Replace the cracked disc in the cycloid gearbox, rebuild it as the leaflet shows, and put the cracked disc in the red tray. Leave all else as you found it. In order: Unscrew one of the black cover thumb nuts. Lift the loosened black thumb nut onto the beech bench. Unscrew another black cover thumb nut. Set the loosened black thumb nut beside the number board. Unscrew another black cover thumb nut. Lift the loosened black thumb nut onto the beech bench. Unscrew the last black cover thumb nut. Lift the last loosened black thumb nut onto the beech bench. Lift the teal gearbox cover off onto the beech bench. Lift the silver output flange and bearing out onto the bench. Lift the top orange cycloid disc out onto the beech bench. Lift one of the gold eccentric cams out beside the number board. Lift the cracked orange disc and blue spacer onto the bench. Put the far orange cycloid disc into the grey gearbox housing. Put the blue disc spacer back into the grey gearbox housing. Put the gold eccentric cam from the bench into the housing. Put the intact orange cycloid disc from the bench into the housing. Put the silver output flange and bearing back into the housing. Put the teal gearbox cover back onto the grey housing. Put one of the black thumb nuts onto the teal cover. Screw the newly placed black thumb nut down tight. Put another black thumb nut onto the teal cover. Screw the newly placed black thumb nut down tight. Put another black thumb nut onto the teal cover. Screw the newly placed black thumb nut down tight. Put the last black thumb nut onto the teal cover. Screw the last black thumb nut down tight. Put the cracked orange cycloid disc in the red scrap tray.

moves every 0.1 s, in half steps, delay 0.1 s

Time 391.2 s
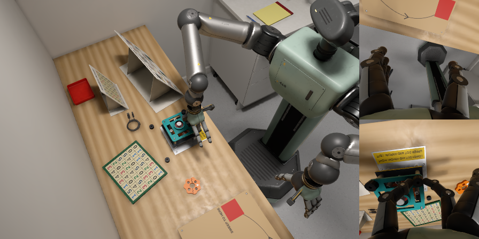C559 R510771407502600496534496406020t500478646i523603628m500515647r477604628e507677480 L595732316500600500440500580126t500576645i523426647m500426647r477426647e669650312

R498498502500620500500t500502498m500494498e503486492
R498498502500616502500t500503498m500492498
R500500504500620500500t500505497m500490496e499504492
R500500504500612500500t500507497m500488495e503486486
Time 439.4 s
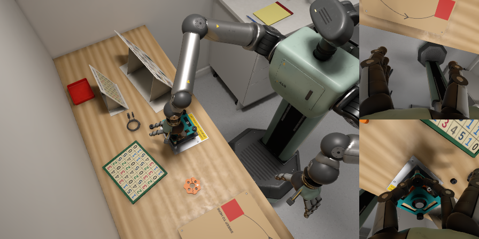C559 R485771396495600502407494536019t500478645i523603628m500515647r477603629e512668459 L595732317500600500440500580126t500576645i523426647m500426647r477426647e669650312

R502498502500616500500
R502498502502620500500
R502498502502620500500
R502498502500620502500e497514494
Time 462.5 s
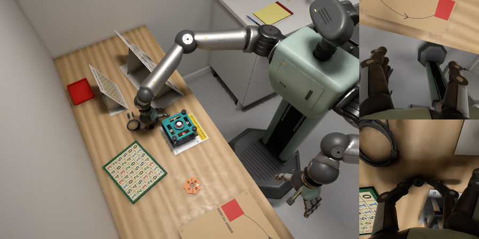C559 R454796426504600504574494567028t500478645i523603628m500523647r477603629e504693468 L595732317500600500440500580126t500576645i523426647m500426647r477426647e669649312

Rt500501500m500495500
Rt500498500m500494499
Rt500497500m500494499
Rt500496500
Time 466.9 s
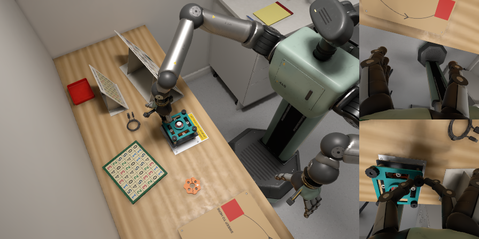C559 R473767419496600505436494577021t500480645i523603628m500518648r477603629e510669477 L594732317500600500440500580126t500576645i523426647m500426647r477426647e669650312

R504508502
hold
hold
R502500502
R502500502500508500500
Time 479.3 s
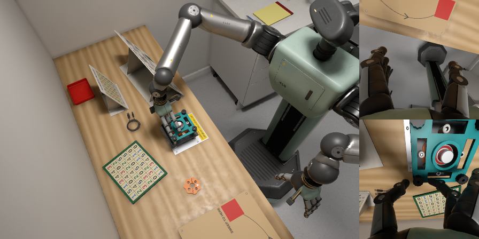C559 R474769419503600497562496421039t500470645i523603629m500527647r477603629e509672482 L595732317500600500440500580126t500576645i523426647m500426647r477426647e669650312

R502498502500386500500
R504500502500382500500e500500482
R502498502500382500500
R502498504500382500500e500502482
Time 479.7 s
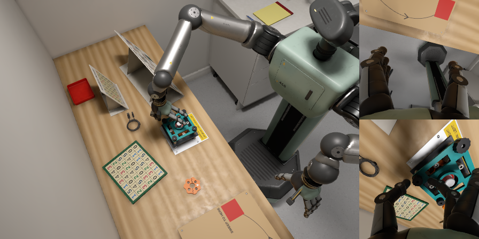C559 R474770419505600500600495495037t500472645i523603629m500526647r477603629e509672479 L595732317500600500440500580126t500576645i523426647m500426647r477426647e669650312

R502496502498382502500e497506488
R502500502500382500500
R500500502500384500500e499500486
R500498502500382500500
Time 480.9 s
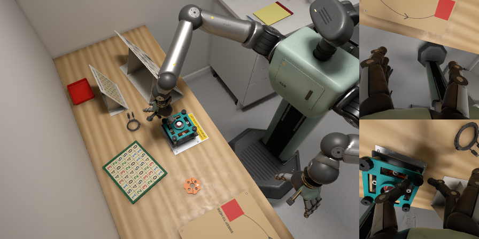C559 R473771420495600503415494552037t500472645i523603629m500526647r477603629e509671479 L595732317500600500440500580126t500576645i523426647m500426647r477426647e669650312

R502498502500496500500
hold
Rt500505500i500501499m500495500r500501499
Rt500507500m500487500
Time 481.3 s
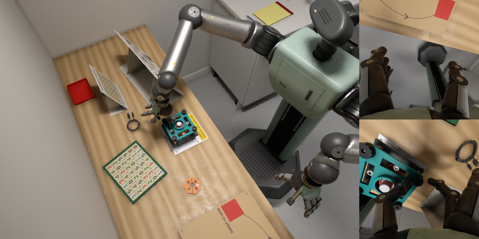C559 R473771420495600503408494540037t500472645i523603629m500526647r477603629e509671479 L595732317500600500440500580126t500576645i523426647m500426647r477426647e669650312

hold
hold
Rt500503500
Rt500504499m500493498
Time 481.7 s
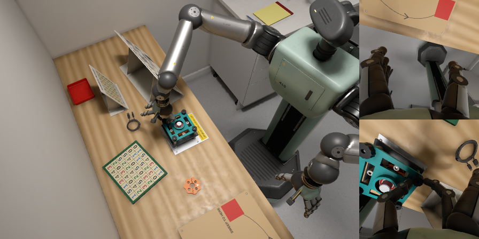C559 R473771420495600503409494540020t500478645i523603628m500516648r477604628e509671479 L595732317500600500440500580126t500576645i523426647m500426647r477426647e669650312

Rt500506499m500490497
R502500500t500507498m500488496
Rt500508498m500486495
Rt500508497m500485493
Rt500509497m500483493
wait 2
R502498502500548500500
R502498502500598500500
R502498502500616500500
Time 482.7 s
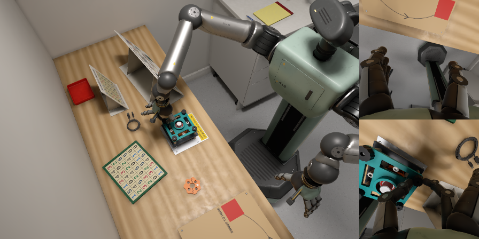C559 R473771420495600504415494552019t500478645i523603628m500515647r477604628e509672479 L595732317500600500440500580126t500576645i523426647m500426647r477426647e669650312

R504498502500618500500
R502498502500620500500e493520491
R502498502500620500500t500501499m500498499e497510492
R504500502500618500500t500503499m500497499e499502490
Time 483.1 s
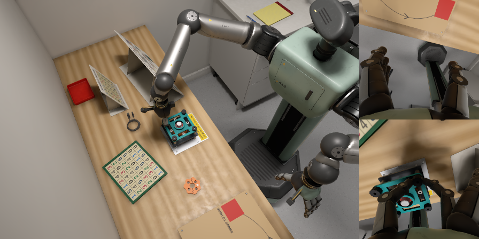C559 R474771420499600506486494599019t500478645i523603628m500514647r477604628e507677478 L595732317500600500440500580126t500576645i523426647m500426647r477426647e669650312

R502498500500616500500t500504499m500495498
R502498500500620500500t500506499m500493498e498502496
R502500502500620500500t500508498m500491497
R502498502502618500500t500509498m500489496e500502502
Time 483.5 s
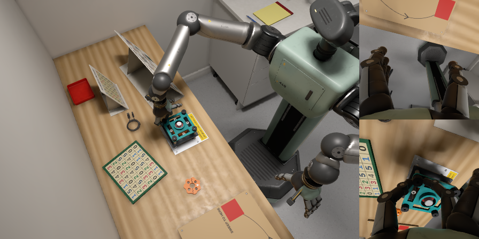C559 R474771420503600504568495573020t500477645i523603628m500515647r477604628e507678478 L595732317500600500440500580126t500576645i523426647m500426647r477426647e669650312

R502498502500620500500e500502504
R502498502500618500500
R502498502500618500500t500501500m500496499
R502498502500618500500t500501499m500494498e497516512
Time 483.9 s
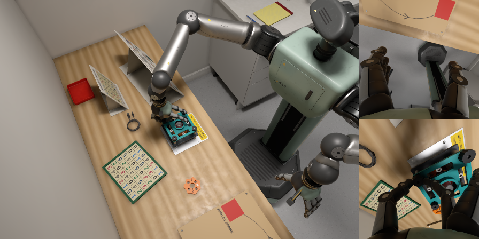C559 R474771419504600500600496494019t500478645i523603628m500515647r477604628e507679481 L595732316500600500440500580126t500576645i523426647m500426647r477426647e669650312

R502498502500620500500t500502498m500492497e501500510
R502498502500618500500t500503498m500489496
R500498502500616500500t500505498m500487495
R500498502498616500500t500506498m500485494e500502504
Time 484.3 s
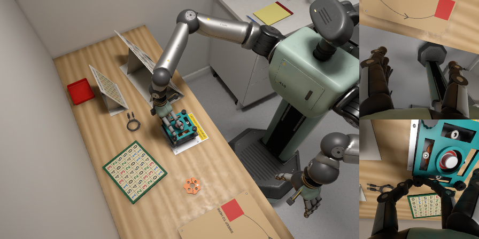C559 R474771419502600497558496419021t500477645i523603628m500515647r477604628e506681484 L595732317500600500440500580126t500576645i523426647m500426647r477426647e669650312

R500498504500620500500
R500498504500620500500e500500500
R500498504500618500500e501494494
R502498504500618500500t500502500m500497499
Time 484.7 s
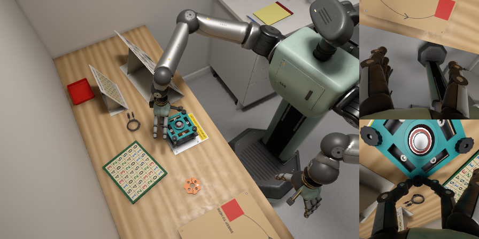C559 R473771419498600496474495404020t500478645i523603628m500515647r477604628e506682486 L595732317500600500440500580126t500576645i523426647m500426647r477426647e669650312

R502498504500618500500t500503501m500495499e501492490
R502498504500616500500t500505501m500493498e501490486
R502498504500610500500t500506501m500490498
R502500504500572500500t500507500m500488496
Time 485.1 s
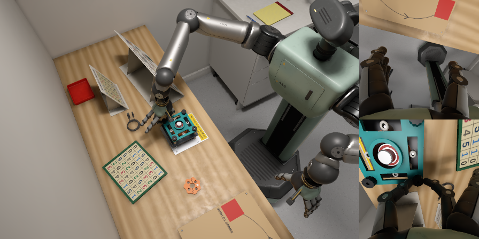C559 R473771419495600499409495458021t500477646i523603628m500516648r477604628e507680485 L595732317500600500440500580126t500576645i523426647m500426647r477426647e669650312

Rt500507498m500486495
hold
hold
Rt500500499m500499499
R502500502500492500500t500500501m500500501
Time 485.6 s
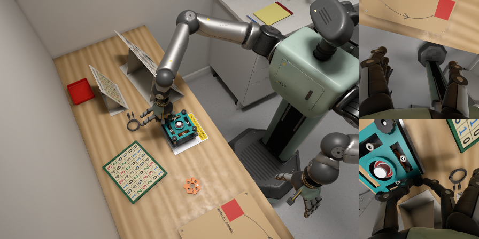C559 R473771419495600500401495488020t500478646i523603628m500515648r477604628e506682484 L595732317500600500440500580126t500576645i523426647m500426647r477426647e669650312

R502498500500452500500t500500501m500501500e502490498
R502496500500408500500t500499501
R502492498500384502500t500499500m500501500
R502492498498382500500t500499499m500501499e506480501
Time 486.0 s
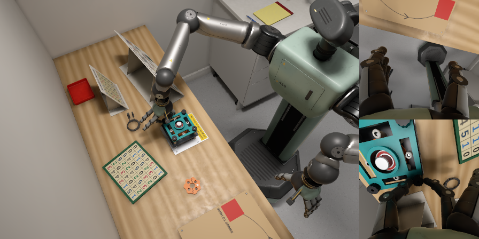C559 R473771419495600499411495455023t500477647i523603628m500518648r477604628e507680485 L595732317500600500440500580126t500576645i523426647m500426647r477426647e669650312

R504494500500380500500t500496499m500504499
R504496500500382500500t500495499m500508499r500499501
R504498500500384500500t500494499i500499501m500509499
R502498500500384500500t500497499m500506499e504482482
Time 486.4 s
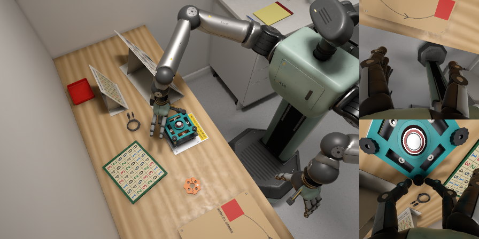C559 R474770419499600496479496402029t500474646i523603628m500521647r477604628e508677485 L595732317500600500440500580126t500576645i523426647m500426647r477426647e669650312

R504498500500380500500t500499499m500502499
R504496500500380500500t500501499
R504498502500384500500
R502498502498386500500e502494480
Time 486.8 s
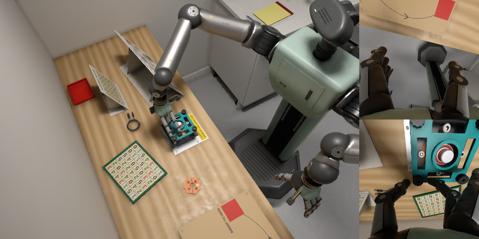C559 R474770419503600497562496422037t500472645i523603629m500526646r477603629e509673482 L595732317500600500440500580126t500576645i523426647m500426647r477426647e669650312

R504498502498386500500e498502482
R504500504500388500500
R502498504500384502500e500498480
R502498502500384502500e499504484
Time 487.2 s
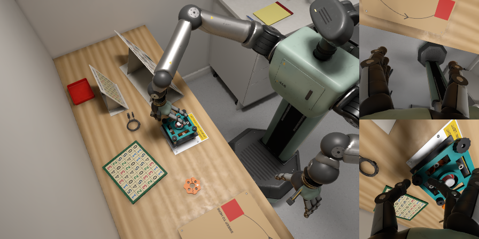C559 R474770419505600500600495495036t500472645i523603629m500526646r477603629e509671478 L594732317500600500440500580126t500576645i523426647m500426647r477426647e669649312

R502498502500382500500e499502484
R500498502500384500500e499502486
R500498504500384500500
R502498502500380500500e501500492
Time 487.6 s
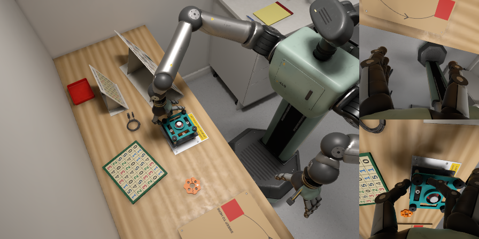C559 R474770420503600504568495573036t500472645i523603629m500526646r477603629e509671476 L595732317500600500440500580126t500576645i523426647m500426647r477426647e669650312

R502496500500382502500
R500500502500382502500e498504502
R500500502500382500500
R500502502500384500500e497508508
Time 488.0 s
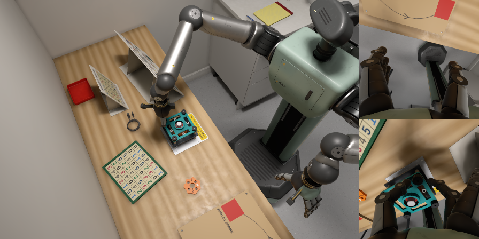C559 R473769420498600506486494599036t500472645i523603629m500526646r477603629e509671476 L595732317500600500440500580126t500576645i523426647m500426647r477426647e669650312

R500502500500382500500
R502504500500384500500
R502502500500420500500
R502500500500468500500
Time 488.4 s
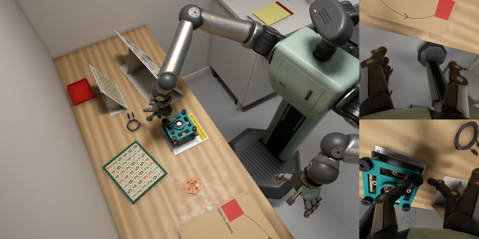C559 R473771420495600504415494553036t500472645i523603629m500526646r477603629e509670478 L594732317500600500440500580126t500576645i523426647m500426647r477426647e669650312

R502498500
hold
Rt500505500i500501499m500495500
Rt500506500m500488500
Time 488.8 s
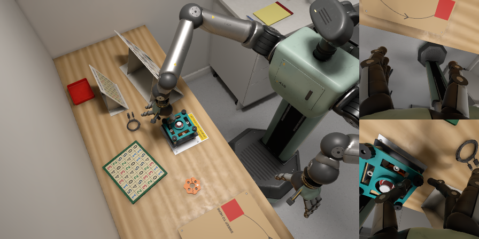C559 R473771420495600503409494540036t500472645i523603629m500526646r477603629e510670478 L595732317500600500440500580126t500576645i523426647m500426647r477426647e669650312

Rt500506500
Rm500491500
Rm500495500
Rt500503500m500492499
Rt500505499m500489498
Rt500506499m500486497
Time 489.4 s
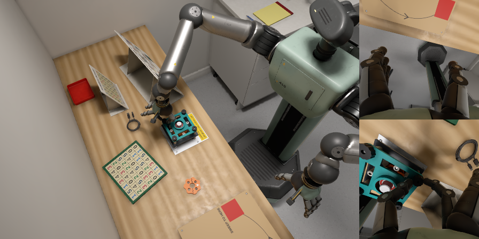C559 R473771420495600503409494541020t500478645i523603628m500515648r477603629e510670478 L595732317500600500440500580126t500576645i523426647m500426647r477426647e669650312

Rt500507498m500484495
Rt500508498m500483494
Rt500509497m500483492
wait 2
R502498502500548500500
R502498504500598500500
R502500504500618500500
R502500502500618500500t500502500m500498499
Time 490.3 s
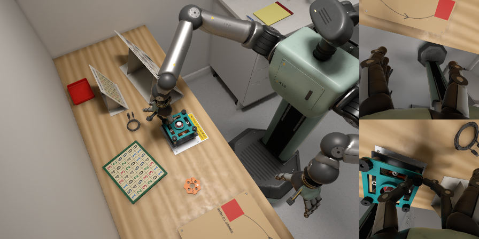C559 R473771420496600505429494570019t500477645i523604628m500514647r477603629e509672478 L595732317500600500440500580126t500576645i523426647m500426647r477426647e669650312

R502498502500618500500t500503499m500497498
R502498502500618500500t500505498
R502500502500616500500t500507498m500493497e494516495
R502500502500618500500t500509497m500491496e499502494
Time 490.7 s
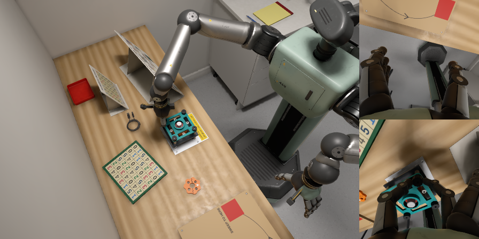C559 R474771420500600506508494600021t500477645i523604628m500515647r477603629e507677478 L595732317500600500440500580126t500576645i523426647m500426647r477426647e669650312

R502498502500620500500t500510497m500489496
R502498502502618500500e500504502
R502498502502618500500e500502502
R502498502500618500500t500501500m500497500
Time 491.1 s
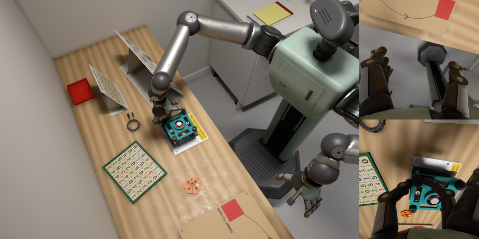C559 R474771419504600503582495557020t500478645i523604628m500515647r477603629e507678479 L595732317500600500440500580126t500576645i523426647m500426647r477426647e669650312

R502498502500618500500m500495499e499506512
R502498502500618500500m500492499e501500510
R502498502500616500500t500503499m500489497
R500498502500618500500t500504499m500486496
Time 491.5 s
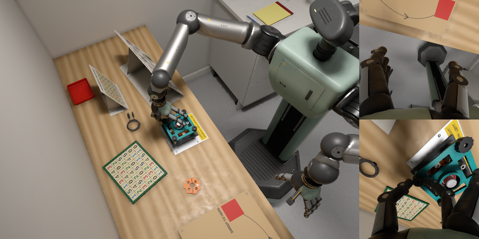C559 R474771419504600499596495473021t500477645i523604628m500516648r477603629e507679482 L595732317500600500440500580126t500576645i523426647m500426647r477426647e669650312

R500498502500618500500t500506498m500484494e499506510
R500500502500620500500e501498508
R500498504500618500500
R500498504500620500500e500504504
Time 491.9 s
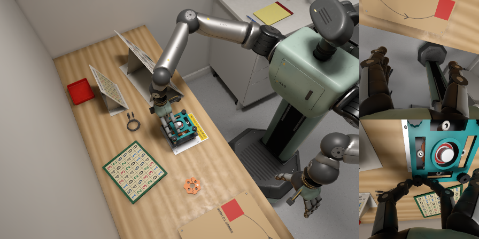C559 R474771419502600496540496409020t500477645i523604628m500515648r477603629e506681485 L595732317500600500440500580126t500576645i523426647m500426647r477426647e669650312

R500500504500618500500t500502500m500498499e500496496
R500498504500618500500t500503499m500496497
R500498504500618500500t500504499m500494496e501494492
R500500504500618500500t500505498m500492495
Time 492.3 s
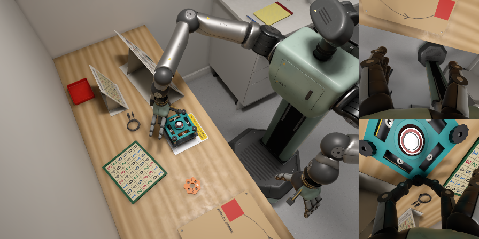C559 R473771419497600496455495411021t500477645i523604628m500516648r477603629e506682486 L595732317500600500440500580126t500576645i523426647m500426647r477426647e669650312

R500498504500616500500t500506498m500489495e501490488
R500498504500610500500t500507498m500486495
R502496502500570500500e499498488
R502498502500526502500
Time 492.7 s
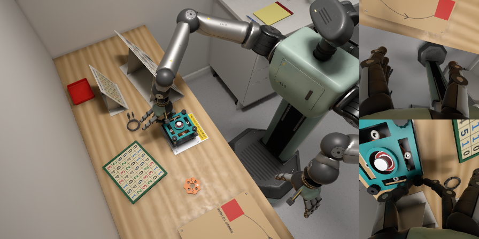C559 R473771419495600499403495476020t500478645i523604628m500515646r477603629e506681484 L595732317500600500440500580126t500576645i523426647m500426647r477426647e669650312

hold
hold
Rt500501500m500498500
R502496502500492500500m500499500
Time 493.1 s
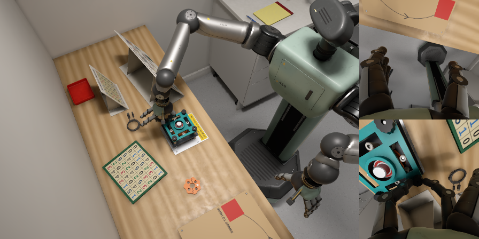C559 R473771419494600500401494487020t500478645i523604628m500515647r477603629e506680484 L595732317500600500440500580126t500576645i523426647m500426647r477426647e669650312

R502496502500450500500t500499500m500500499
R502496500500406500500m500500499e504486500
R502494498500388500500m500500499
R504492498500384500500t500499500m500501500
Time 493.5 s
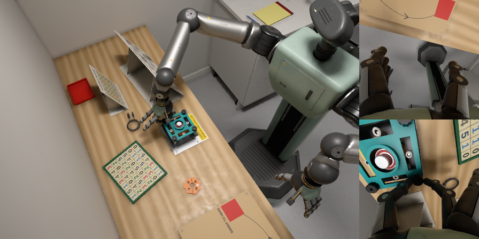C559 R473771419495600498412495453023t500476646i523604628m500517647r477603629e507679485 L594732317500600500440500580126t500576645i523426647m500426647r477426647e669650312

R504494500500382500500t500497500m500503500e505482494
R504496500500382500500t500493500m500509500
R504496500500382500500t500495500i500499501m500509500
R504498500500380500500t500497500e506480480
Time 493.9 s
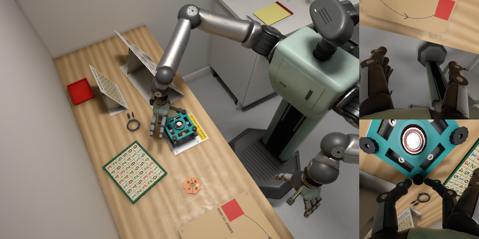C559 R473770419498600496479495402028t500474646i523604628m500520647r477603629e508675485 L595732317500600500440500580126t500576645i523426647m500426647r477426647e669649312

R502498500500384500500t500500499m500503500
R504498502500386500500e502492482
R504498502500386500500
R504500504500388500500e498504482
